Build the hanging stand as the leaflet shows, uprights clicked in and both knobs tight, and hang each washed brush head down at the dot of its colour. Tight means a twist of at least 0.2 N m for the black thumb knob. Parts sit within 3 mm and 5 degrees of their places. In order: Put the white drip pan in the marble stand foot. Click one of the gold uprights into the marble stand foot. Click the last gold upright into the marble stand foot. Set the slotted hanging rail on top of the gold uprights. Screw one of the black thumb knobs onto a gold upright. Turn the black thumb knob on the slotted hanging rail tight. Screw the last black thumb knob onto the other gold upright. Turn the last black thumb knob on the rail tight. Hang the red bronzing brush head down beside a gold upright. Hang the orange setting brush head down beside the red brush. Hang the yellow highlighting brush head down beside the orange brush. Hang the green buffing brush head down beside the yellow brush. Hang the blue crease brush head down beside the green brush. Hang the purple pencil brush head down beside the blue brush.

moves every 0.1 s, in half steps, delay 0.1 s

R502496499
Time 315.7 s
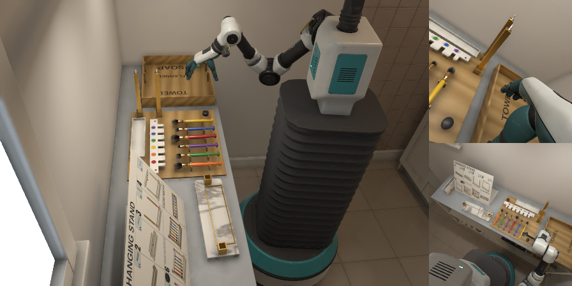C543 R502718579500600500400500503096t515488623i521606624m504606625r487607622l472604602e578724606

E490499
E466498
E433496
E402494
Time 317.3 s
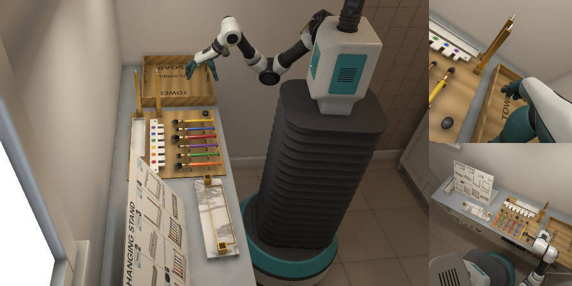C543 R502718579500600500400500503096t515488623i521606624m504606625r487607622l472604602e578723606

R500496496498500501500
R497494495497502504500
R493492495494504505500
R489492492490506507500
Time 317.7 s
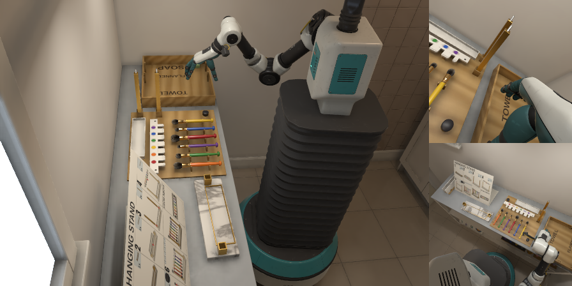C543 R501718579498600497400498504096t515488623i521606624m504606625r487607622l472604602e578723606

R486490490489508508500
R482488487486508512500
R479484486482510514500
R477482485478512514500
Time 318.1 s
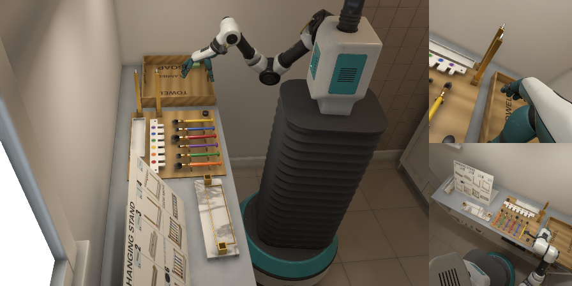C543 R496716576489599487401491512096t515488623i521606624m504606625r487607622l472604602e578723606

R474478484474512516500
R473474483471512517500
R473470483466514518500
R470466482463516519500
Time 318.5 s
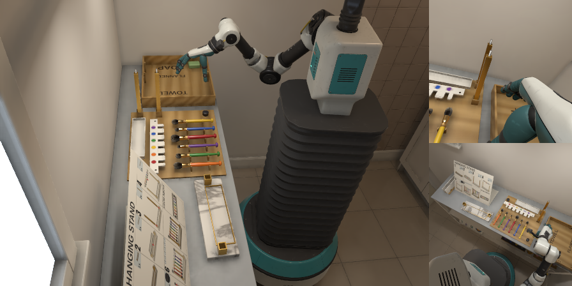C543 R489710572476591467404483524096t515488623i521606624m504606625r487607622l472604602e579723608

R470462482458514519500
R471456483454514520500
R472450485449516520500
R473444487445514520500
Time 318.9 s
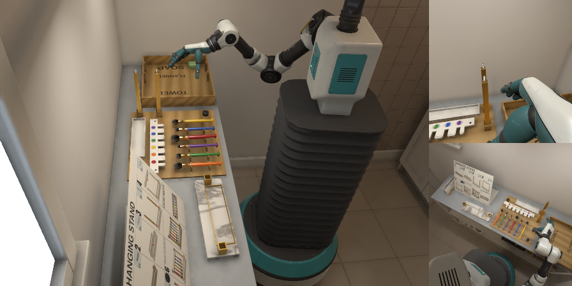C543 R482701568459571443411481541096t515488623i521606624m504606625r487607622l472604602e580723610

R476440492442512519500
R478434498438512519500
R482430505433512519500
R486426512429510519500
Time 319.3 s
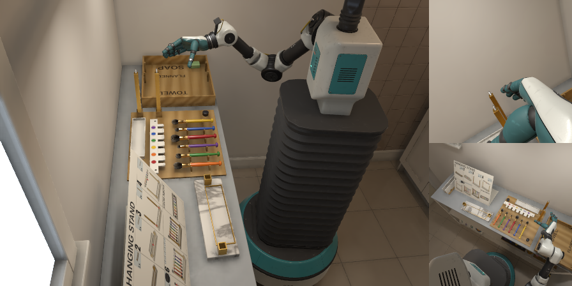C543 R476686567445532423417492555096t515488623i521606624m504606625r487607622l472604602e581722613

R490422519424506519500
R496422527424504519500
R501424536422502518500
R505424545418500520500
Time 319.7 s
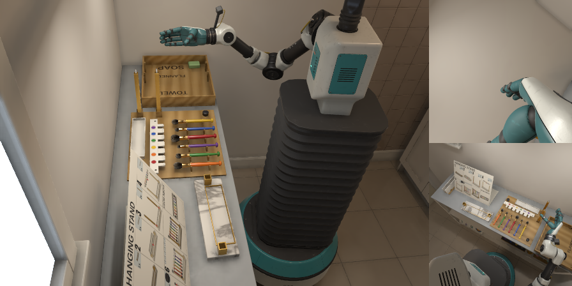C543 R474667574442478421418514556096t515488623i521606624m504606625r487607622l472604602e583722615

R510424554417496523500
R515424555416492526500
R518424552414492529500
R518424547414492534500
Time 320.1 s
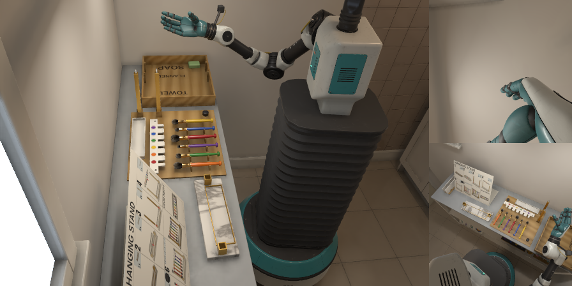C543 R477649587455426450412529537096t515488623i521606624m504606625r487607622l472604602e583722614

R513436538420496533500
R508452537423502529500
R507460553415502526500
R508472579404496527500
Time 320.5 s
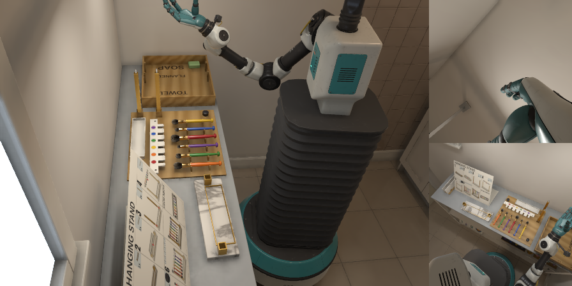C543 R480637600476403505405525519096t515488623i521606624m504606625r487607622l472604602e575725594

R506488603394490530500
R505504610393486533500
R500518604395486537500
R493532591395486537500
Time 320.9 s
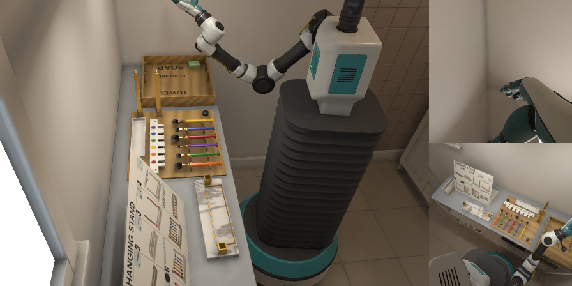C543 R481639626493431572400506496096t515488623i521606624m504606625r487607622l472604602e566721587

R487544574399488535500
R482554557402490533500
R479560538406492531500
R476562519408494527500
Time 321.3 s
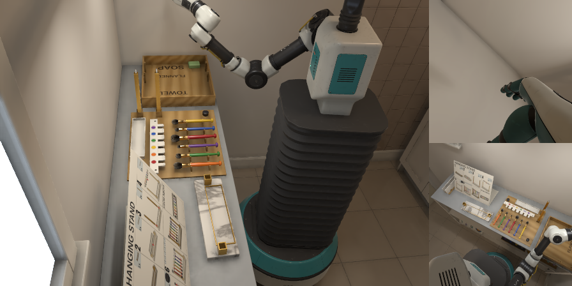C543 R477654641496497600403476495096t515488623i521606624m504606625r487607622l472604602e557714586

R476560501413496523500
R475554486417498518500
R475550474422500516500
R480542465429502510500
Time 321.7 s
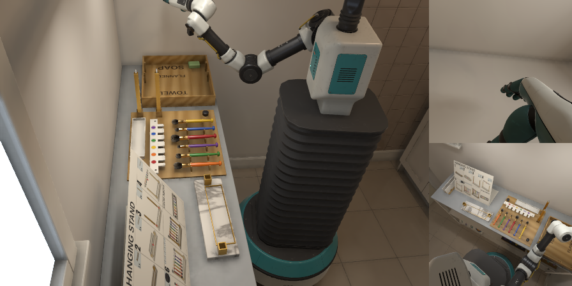C543 R471670639490555583408464513096t515488623i521606624m504606625r487607622l472604602e551707585

R483536459433502506500
R487530453437504505500
R490522451445504502500
R494516449449504497500
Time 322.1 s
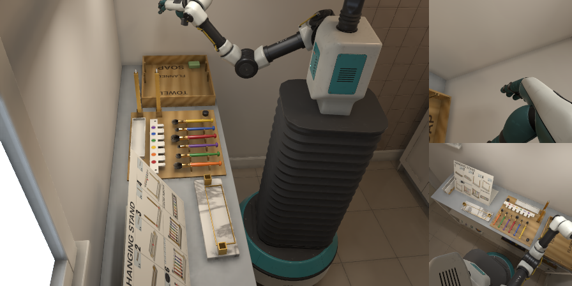C543 R467679628490587549409472531096t515488623i521606624m504606625r487607622l472604602e546700584

R497510450455504496500
R498508454460502496500
R500504457464502496500
R505500461469502493500
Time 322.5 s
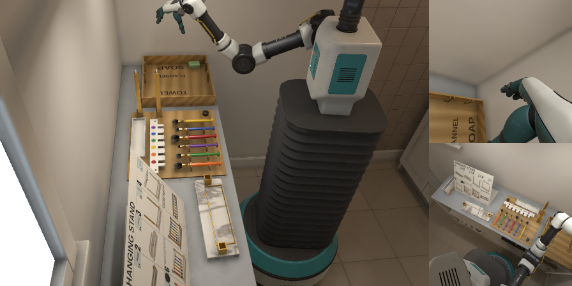C543 R466683617494598520409486540096t515488623i521606624m504606625r487607622l472604602e543696584

R507498465474502493500
R505496470479502495500
R503494476484502495500
R503496480488502495500
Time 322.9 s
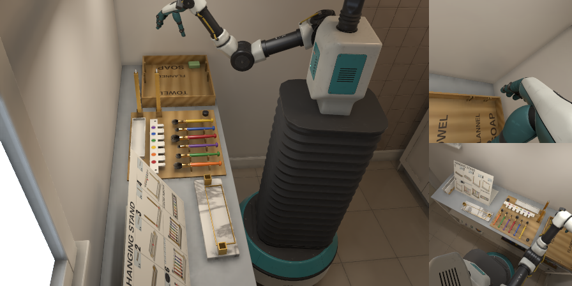C543 R467683611499600504410497543096t515488623i521606624m504606625r487607622l472604602e542692583

R504496487492500497500
R504496491
hold
R503496496
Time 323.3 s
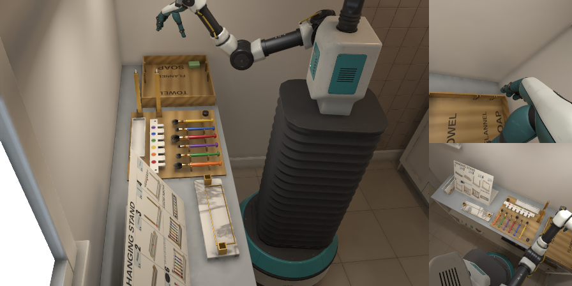C543 R468683609500600500410500543096t515488623i521606624m504606625r487607622l472604602e541692583

hold
hold
hold
hold
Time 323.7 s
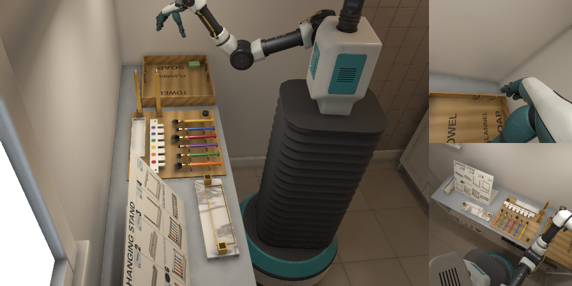C543 R467683609500600500410500543096t515488623i521606624m504606625r487607622l472604602e541692583

R504494498
R504492495
hold
hold
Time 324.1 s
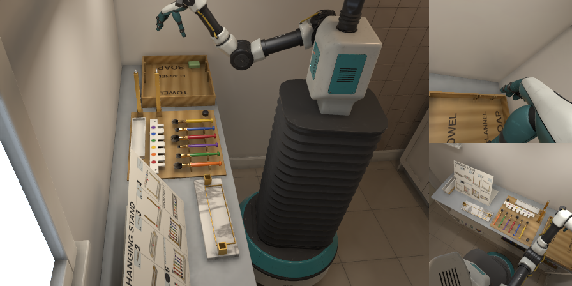C543 R468682608500600500410500543096t515488623i521606624m504606625r487607622l472604602e541692583

hold
hold
Ri501500500r500495501
Rm501500500r500472499l501485506
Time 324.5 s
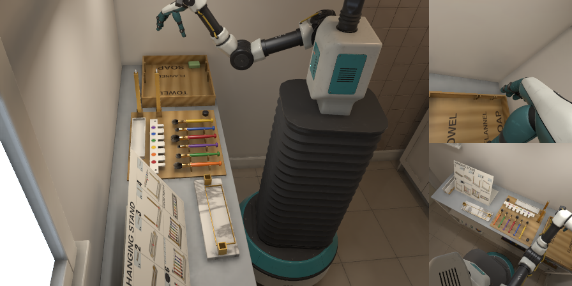C543 R468682608500600500410500543096t515488623i521606624m504606625r488606622l472604602e541692583

Ri502500500m502500500r501440477l505454502
Rr502442452l507437477
Rr505467448l506453454
Rr503493468l504482458
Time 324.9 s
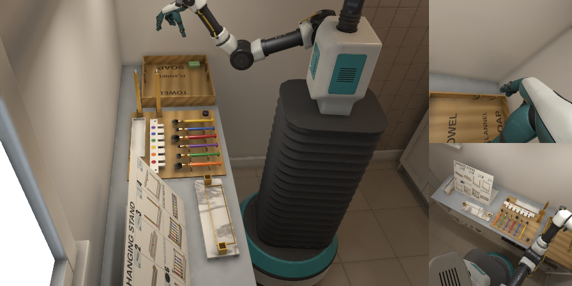C543 R468682608500600500410500543096t515488623i523606624m506606625r490540578l478539582e541692583

Rr500499492
Rr500500498l501500496
R504498498t500509501i501488501m500491500r499500498l500501497
R504502498t500512501i501485501m500488500
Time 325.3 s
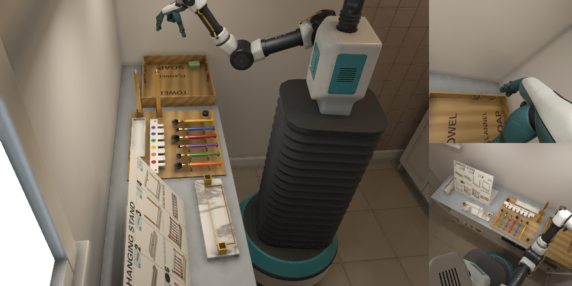C543 R468682608500600500410500543096t515490624i523602625m506604625r490540568l479538561e541692583

R501508497t500513501i500489500m500488500l500501498
R501514497498502501500t500505500m500495500
R503518496t500502500i500499500m500499500
R504514498500500500500t500501500m500498500
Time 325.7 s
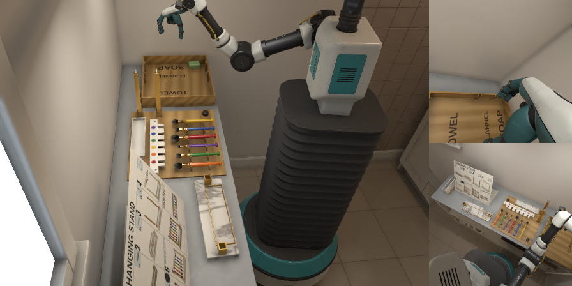C543 R468686608500600499410500543076t515501624i524591625m506594625r490540566l479539559e543694583

R502506499
R502500499
Rt500501500
hold
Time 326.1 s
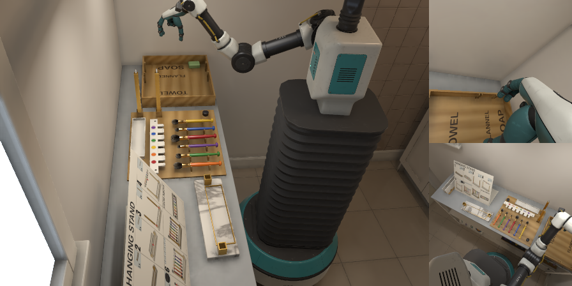C543 R468687608500600500410500543074t515502624i524590625m506592625r490540566l479539559e543695583

R503496496
B500500502
B500499510
B499498524
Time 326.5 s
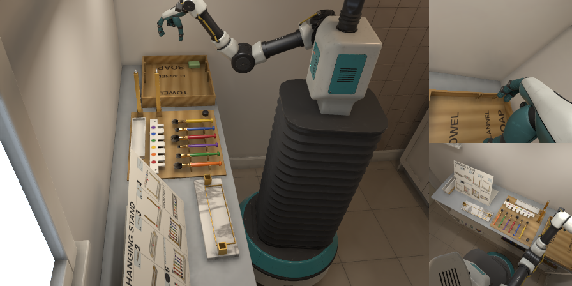C543 R467687607500600500409500542074t515502624i524590625m506592625r490540566l479539559e542695582

B499497538
B499496549
B498495559
B498494566
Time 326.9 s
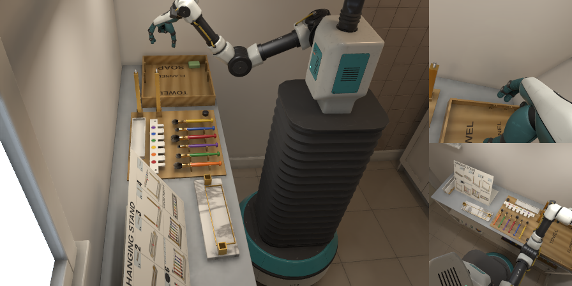C543 R458687586500600500404500528074t515502624i524590625m506592625r490540566l479539559e537695572

B498493571
B498493574
B498494571
B498495567
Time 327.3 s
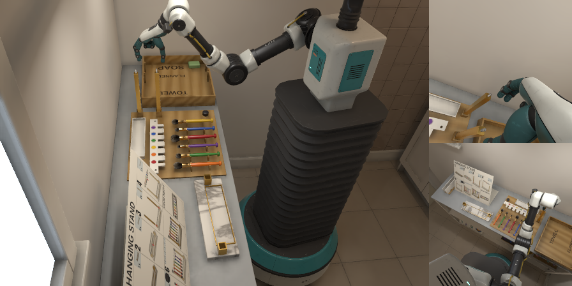C543 R452687552500600500400500507074t515502624i524590625m506592625r490540566l479539559e531695556

B498495560
B499495551
B499497540
B499498528
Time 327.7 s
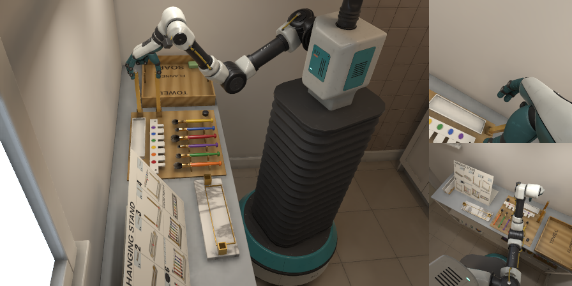C543 R451687527500600500400500491074t515502624i524590625m506592625r490540566l479539559e529695544

B500499514
hold
hold
hold
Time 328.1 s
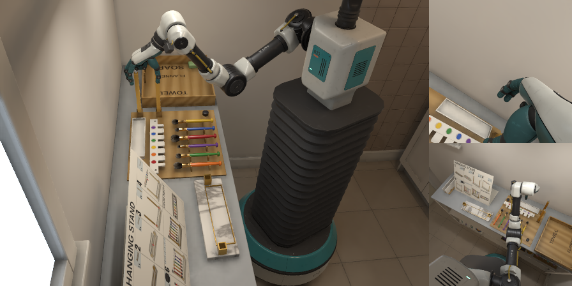C543 R452687523500600500401500488074t515502624i524590625m506592625r490540566l479539559e529695542

R504510500t500503500i500497500m500498500
R504526500t500505500i500495500m500495500
R504550500t500505500i500495500
R502568500t500504500m501495500
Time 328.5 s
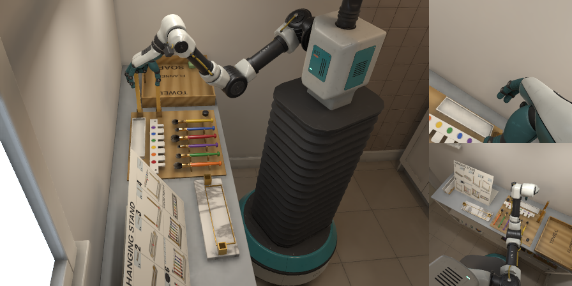C543 R452693523500600500401500488065t515506624i524586625m506588625r490540566l479539559e531699543

R502584500t500510500i500495500m500496500r500500499l500500499
R504586500t500501500i500499500m500499500r500501500l501500500
R504588500r500501500
R504588500i500502500r500500501l500500501
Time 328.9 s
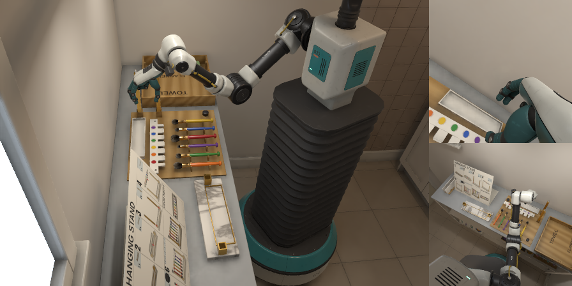C543 R452713523500600500401500488059t515510624i524584625m506585625r490541566l479539559e538710547

R504586500
R502578500
R502558500m500499500
R502534500r500500499
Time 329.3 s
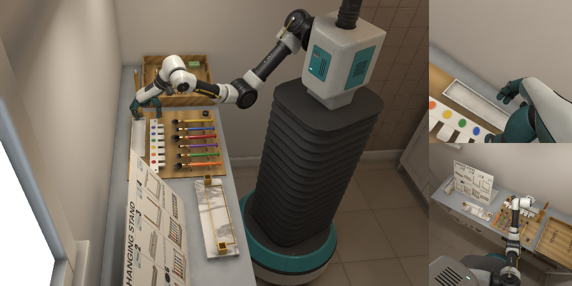C543 R452730523500600500401500488061t515509624i524585625m506585625r490540567l478539560e543717551

R502514500
hold
hold
R496506500t500501500i500499500
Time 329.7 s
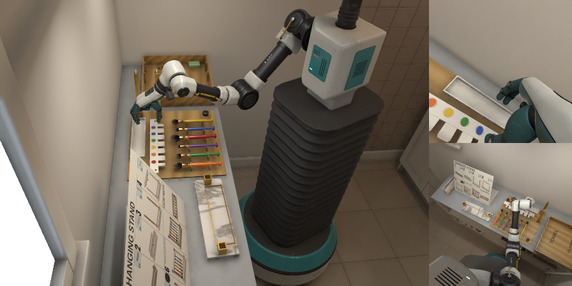C543 R452732523500600499401500488061t515509624i524585625m506585625r490540566l478539560e544717551

R486518497
R470534496
R460546495
R462550495
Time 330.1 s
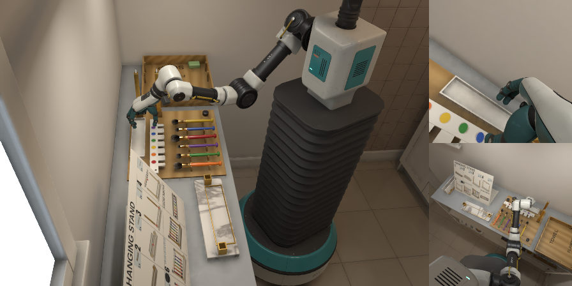C543 R445740523500600500401500488060t515509624i524584625m506585625r490540566l478539560e541715552

R470548496
R484538497
R494532498
R500522498
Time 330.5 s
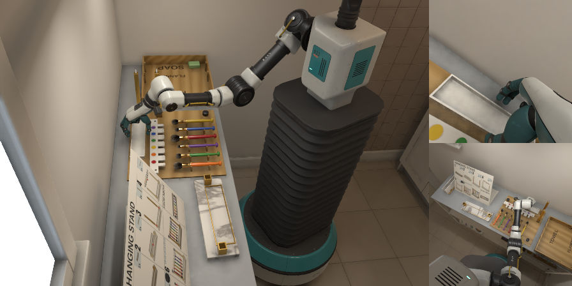C543 R441750522500600500401500488060t515509624i524584625m506585625r490540566l478539560e540714551

R502512498
R504504500
R504500500
hold
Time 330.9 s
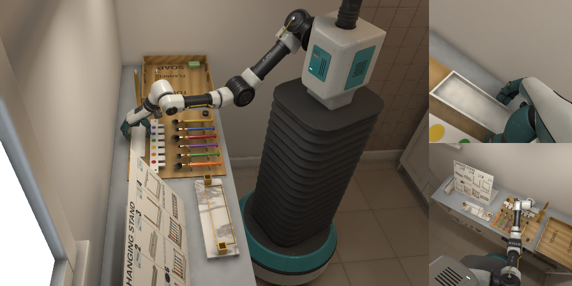C543 R441752522500600499401500488060t515510624i524584625m506585625r490540566l478539560e540714552

hold
Rt500503500i500498500m500498500l501500499
R502498500502500500500t500508500i500496500m500496500r500500498l501500498
Rt500513499i499494500m500494499r500500497l501500497
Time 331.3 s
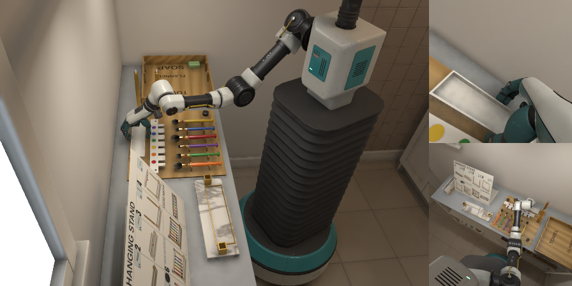C543 R441752522500600500401500488055t515512624i524582625m506583625r490540565l479539559e540714552

Rt501515498i499492499m500492498r500500497
Rt501514498i499491499m500492498r500500497l500500497
R504494498i500491499m500492499r500500497
R504486498r500500497l500500498
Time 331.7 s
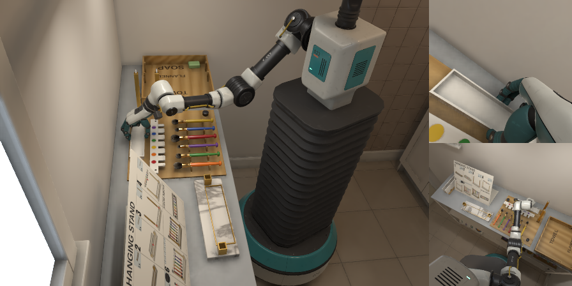C543 R441752522500600500401500488049t515516624i523580625m506580625r490540561l479540556e540714551

R504474500r500500497l501501498
R502452500l501501498
R506432499500502500500r500501497l500501498
R516422495500512500500
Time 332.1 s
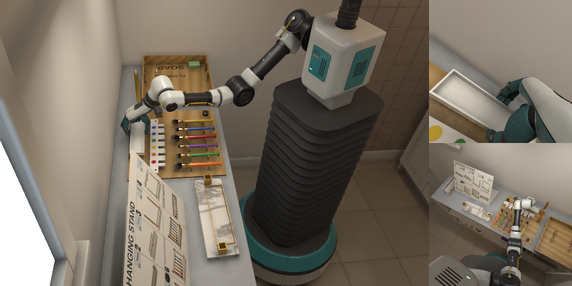C543 R441743522500600500401500489049t515515624i524580625m506580625r490540558l479541553e539713551

R529422492500524500500
R543430488500536500500r500501499l500501498
R551438486500546500500
R555446487500548500500
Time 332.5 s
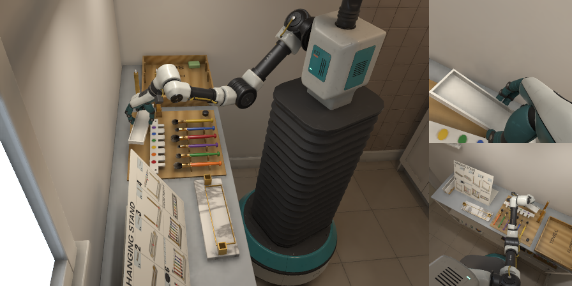C543 R449729520500600500401500514049t515515624i524580625m506580625r490541557l478542551e542712543

R551450486502546500500r499502499
R541460489502536500500
R527472492500524498500
R514486497500512498500
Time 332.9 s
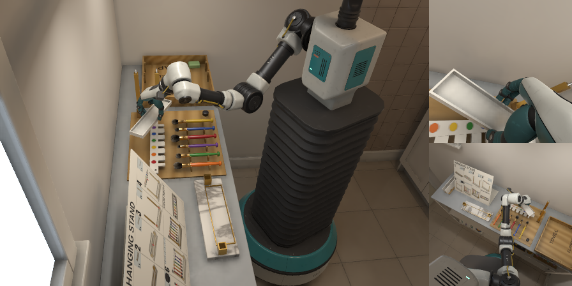C543 R457721518499600500408500540049t515515624i524580625m506580625r490543556l478542551e546710536

hold
hold
hold
hold
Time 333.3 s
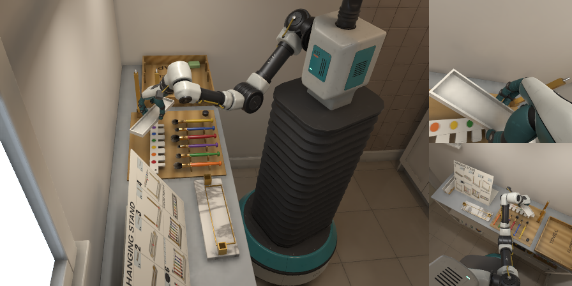C543 R458721518500600500409500541049t515515624i524580625m506580625r490543556l478542551e546710535

hold
R502496498
hold
R502496498
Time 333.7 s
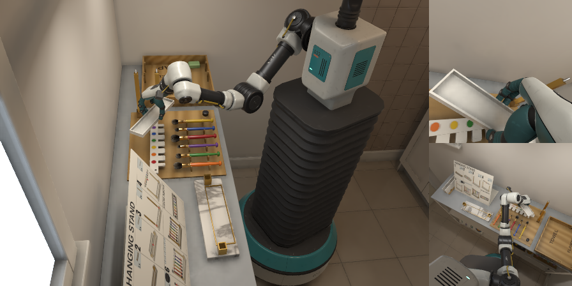C543 R458721518500600500409500541049t515515624i524580625m506580625r490543556l478542551e546710535

hold
hold
B500500501
B497502508
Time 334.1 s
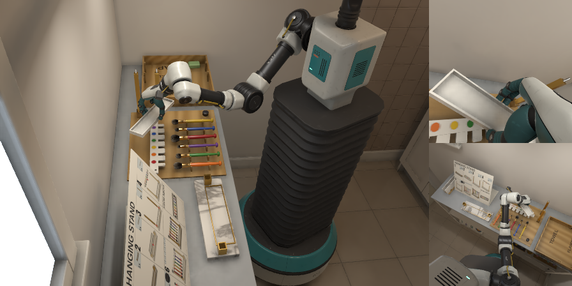C543 R458721518500600500409500541049t515515624i524580625m506580625r490543556l478542551e546710535

B492506519
B486511532
B481515545
B476517555
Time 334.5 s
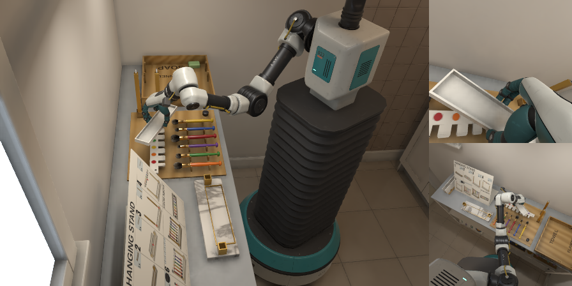C543 R467721502500600500405500533049t515515624i524580625m506580625r490543556l478542551e554710527

B472519563
B469521570
B468522573
B468522574
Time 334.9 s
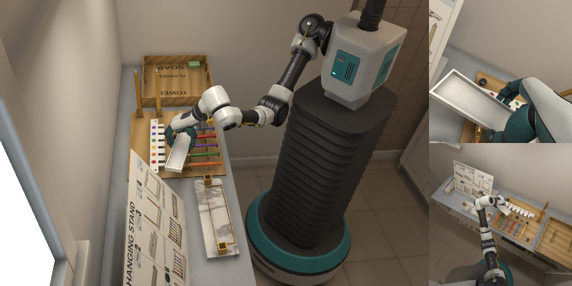C543 R495721471500600500401500512049t515515624i524580625m506580625r490543556l478542551e574710514

B470522571
B471521567
B475518559
B479515549
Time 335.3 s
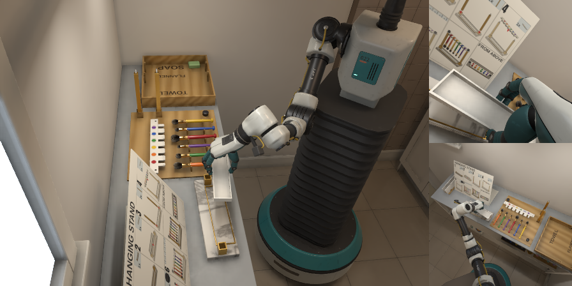C543 R527720446500600500400500492049t515515624i524580625m506580625r490543556l478542551e595710504

B484512538
B489508525
B495504512
hold
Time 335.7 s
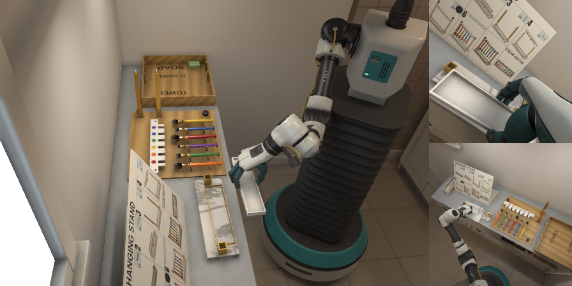C543 R542720438500600500401500484049t515515624i524580625m506580625r490543556l478542551e604709501

hold
hold
hold
hold
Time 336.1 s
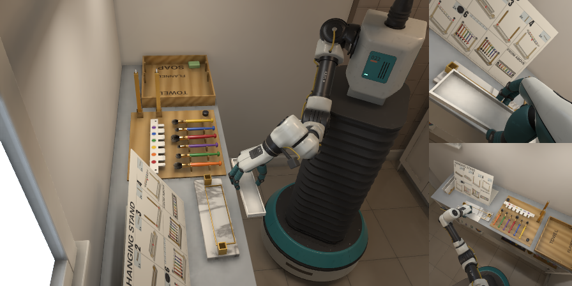C543 R541721438500600500401500484049t515515624i524580625m506580625r490543556l478542551e604710501

hold
hold
hold
hold
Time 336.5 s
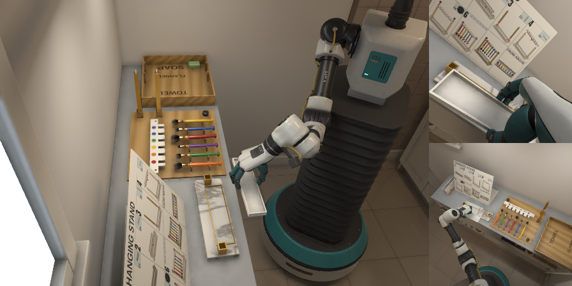C543 R541721438500600500401500484049t515515624i524580625m506580625r490543556l478542551e604710501

R496504499
R487514497
R471526495500500503500
R459536490499500504500
